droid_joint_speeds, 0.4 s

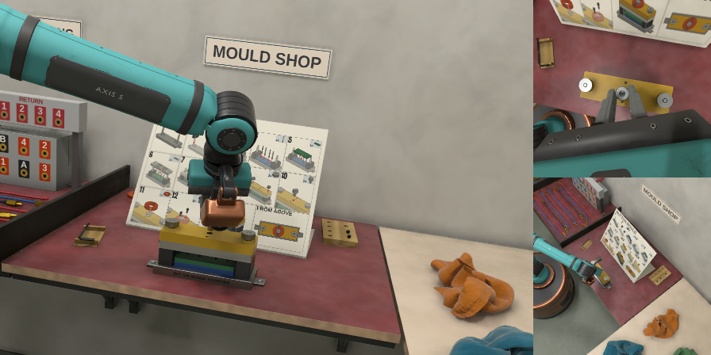R joints 43 0 106 30 74 87, 566 -329 134, 36 32 -88, 67 -75 0, 22. Base. Camera -195 -816 444, 87 43 -24, 47 -88 11

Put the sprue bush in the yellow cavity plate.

[0.00, 0.01, 0.06, 0.01, -0.06, -0.04, 1.00, 0.000, 0.000, 0.000]
